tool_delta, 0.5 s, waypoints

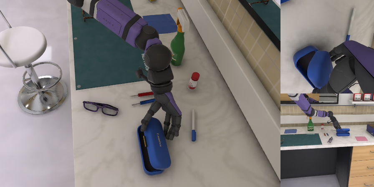R 76 657 335, -37 57 -74, 78 62 8, 83, tips 15 -2 122, 21 97 121, 4 95 123, -12 94 120, -27 95 102. Base. Camera 721, 3 81 59, 100 -4 0

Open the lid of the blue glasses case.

R493497492494501505497t500502500i500498500m500501500r500500500l500498501 B500500500
